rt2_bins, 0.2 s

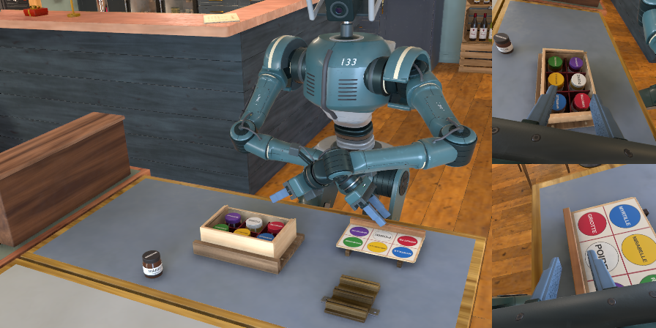R 229 243 55, -16 69 -71, 98 21 -1, 40. L 495 85 201, -3 -80 -60, -100 5 0, 50. Base. Camera 1511 840 840, -70 -60 -40, -63 77 -5

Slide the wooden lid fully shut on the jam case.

0 127 132 120 128 128 128 162 128 128 128 128 128 128 139 128 128 128
